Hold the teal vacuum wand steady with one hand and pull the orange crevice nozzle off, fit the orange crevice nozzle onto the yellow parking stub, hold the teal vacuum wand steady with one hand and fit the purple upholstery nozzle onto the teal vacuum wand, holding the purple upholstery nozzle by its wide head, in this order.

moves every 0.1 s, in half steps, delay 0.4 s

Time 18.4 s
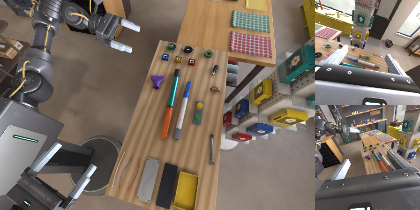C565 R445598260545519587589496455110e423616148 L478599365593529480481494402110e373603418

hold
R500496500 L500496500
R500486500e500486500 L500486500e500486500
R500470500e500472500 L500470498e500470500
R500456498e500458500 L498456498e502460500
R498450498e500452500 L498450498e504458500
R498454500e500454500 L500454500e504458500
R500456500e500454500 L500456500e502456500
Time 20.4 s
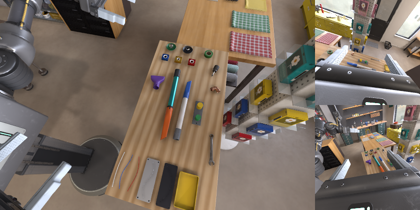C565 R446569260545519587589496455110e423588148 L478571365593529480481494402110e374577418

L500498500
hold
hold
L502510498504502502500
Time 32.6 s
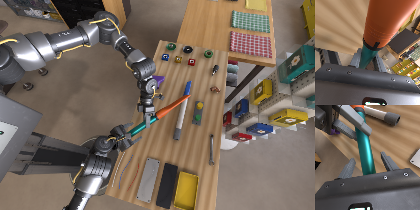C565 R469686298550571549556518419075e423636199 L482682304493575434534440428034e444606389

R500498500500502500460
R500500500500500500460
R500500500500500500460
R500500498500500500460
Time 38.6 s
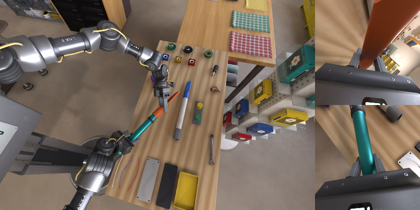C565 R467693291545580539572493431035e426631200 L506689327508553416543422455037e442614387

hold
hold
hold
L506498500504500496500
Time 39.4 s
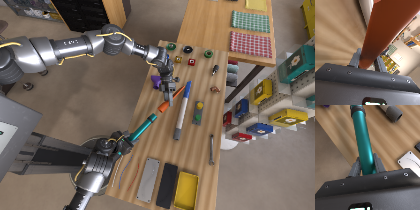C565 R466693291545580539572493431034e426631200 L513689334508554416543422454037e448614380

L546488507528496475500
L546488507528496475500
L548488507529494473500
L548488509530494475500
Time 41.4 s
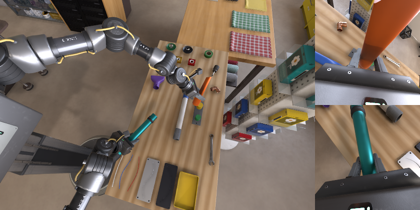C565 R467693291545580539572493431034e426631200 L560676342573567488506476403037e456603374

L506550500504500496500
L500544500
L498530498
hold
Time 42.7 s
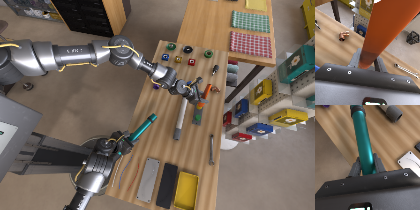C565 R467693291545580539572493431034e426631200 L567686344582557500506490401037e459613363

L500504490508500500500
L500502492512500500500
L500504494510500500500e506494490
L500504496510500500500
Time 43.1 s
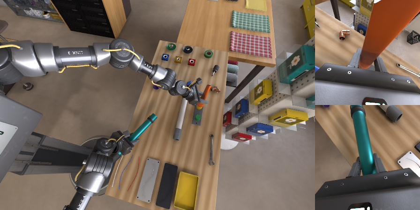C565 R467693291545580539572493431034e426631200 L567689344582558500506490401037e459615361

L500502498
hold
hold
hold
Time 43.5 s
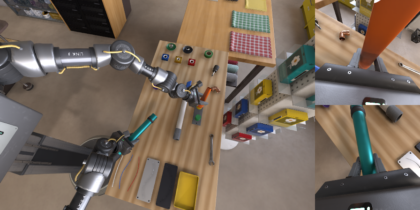C565 R466693291545580539572493431034e426631200 L567690342582557504507498400037e460615359

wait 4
L500510502
L500518502
L500522502502492500500
L500520502502488500500
L500520500502504500500
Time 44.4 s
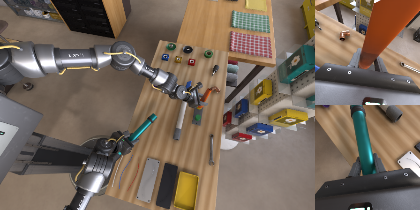C565 R467693291545580539572493431034e426631200 L567690342582557505507500400037e461615358

L500524498500520500500
L500524500500506500500
L498524504500486502500
L500528502502496502500
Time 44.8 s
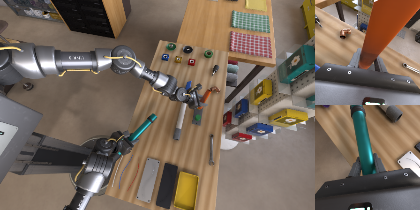C565 R466693291545580540572493431034e426631200 L567694342581557509511500401037e461618354

L500530498502514504500
L500530502500504504500
L498526506500486504500
L500524502500496502500
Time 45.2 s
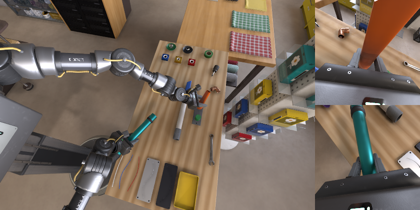C565 R466693291545580539572493431034e426631200 L567695342582556507509500400037e461620353

L500522498500516502500
L500522500500512504500
L500522502502498504500
L498514504
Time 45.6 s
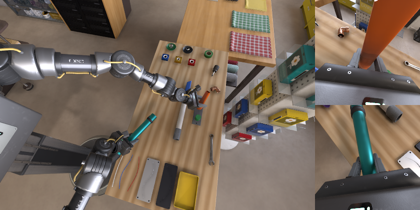C565 R466693291545580540572493431034e426631200 L567697342582556507508500400037e461621352

L498508502
L498500502
L498494502
hold
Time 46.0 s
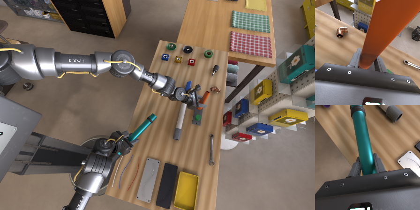C565 R466693291545580540572493431034e426631199 L567697342583556503504500400037e460621353

hold
L500492502
hold
hold
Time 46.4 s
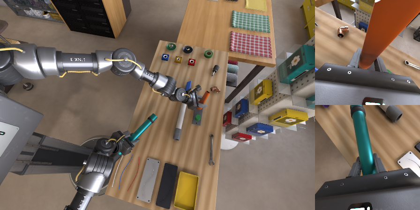C565 R467693291545580539572493431034e426631199 L567697342582557505506500400037e460620354

L498496502
L498498502500498500533
hold
L498500502
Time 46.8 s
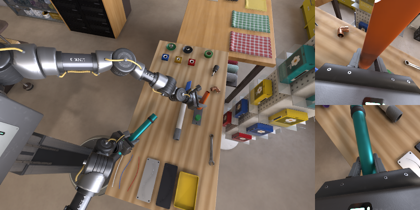C565 R467693291545580540572493431034e426631200 L567697342582558505506500400037e461620354

hold
L500502498
hold
hold
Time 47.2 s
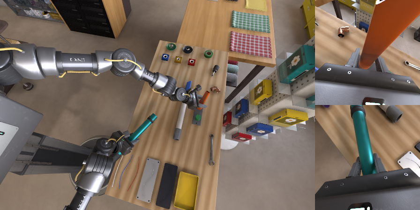C565 R467693291545580540572493431034e426631200 L567696343582558505506500400051e461620354

hold
hold
L488490500
L472480499
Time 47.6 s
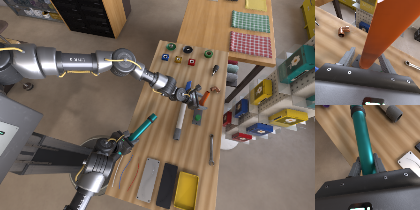C565 R467693291545580539572493431034e426631200 L567697343581558505507500400070e461620354

L450464501500498500500
L434458503500496500500
L430462517498488502500e477456572
L435478529494478506540
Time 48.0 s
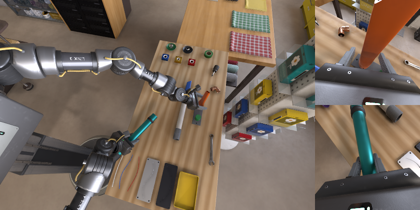C565 R467693291545580540572493431034e426631199 L566696342581558505507500400070e460619355

L443490541492470508500
L447500549492466508500
L449504555492464510500
L447504555492464510500
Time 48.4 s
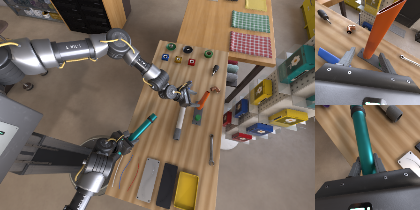C565 R466693291545580539572493431034e426631200 L553688344581558510513499401070e456611371

L447502553492462510500
L447504553492462510500
L447504551492462508500
L445504553492462510500
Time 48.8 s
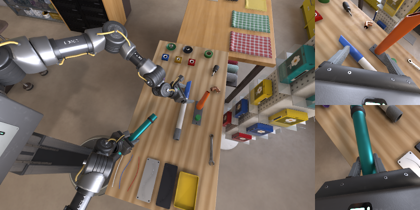C565 R467693291545580540572493431034e426631200 L542688354573564525536495407108e452609378

L445504553492462510500
L445504553492462510500
L445504551492462510500
L445504551492462510500
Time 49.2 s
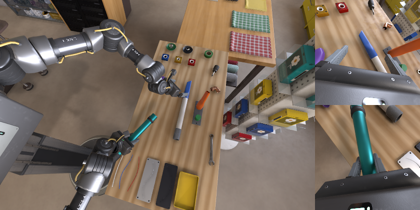C565 R467693291545580540572493431034e426631200 L530688365560570538560493420110e449610382

L443504551492460510500e500496502
L443504551492460510500e500492502
L443502549492462510500e498490506
L443504549492462510500e498486508
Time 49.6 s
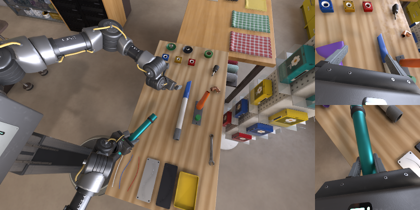C565 R466693291545580539572493431034e426631200 L519689376544576547579493439110e448611383

L445504545492462510500e500480508
L447506543492464510500e502476506
L457514535494472508500e502480504
L468524525496480506500e502492500
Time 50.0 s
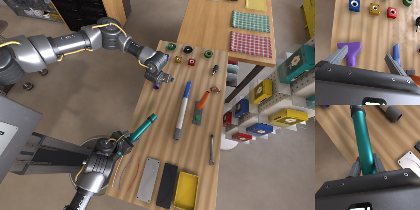C565 R466693291545580539572493431034e426631200 L507690386526581552592495462110e447609385

L482528514498488504500e504500496
L494526504e504504494
L500514500e504504494
hold
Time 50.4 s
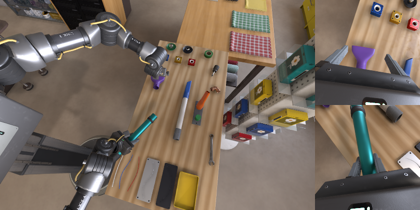C565 R467693291545580539572493431034e426631200 L498692394509585552599499484110e447605386

hold
hold
hold
L500512504
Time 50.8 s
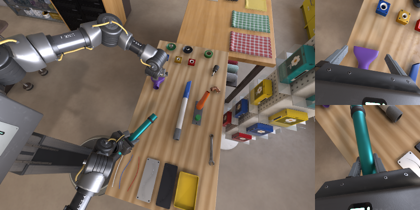C565 R467693291545580539572493431034e426631200 L496696395506585552599501487110e448606385

L500526506
L500538510
L500542512498500498500
L500544514
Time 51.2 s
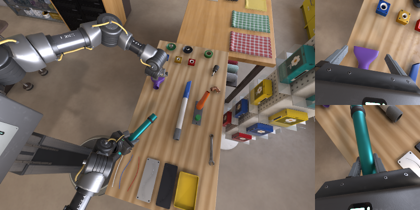C565 R466693291545580539572493431034e426631200 L496696395506585552599501487110e448606385

L502538514
L500532512
L500526510
L500514504
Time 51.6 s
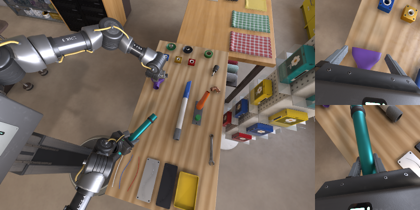C565 R467693291545580539572493431034e426631200 L496705398506586551599500488110e448609384

L500504500
hold
L500498500500500500460
L500498500500500500460
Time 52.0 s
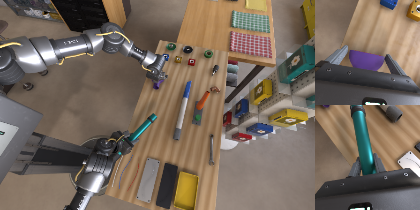C565 R467693291545580539572493431034e426631200 L497711400506586551599500488110e447613382

L500500500500500500460
L500500500502500500460
L500500500500500500490
L500500500500500500490
L498500500500500500490
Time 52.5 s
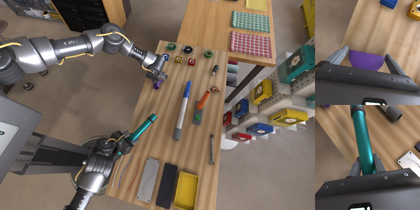C565 R466693291545580539572493431034e426631200 L497711400506586551599500488102e447614382

L498500500
hold
hold
L500500500
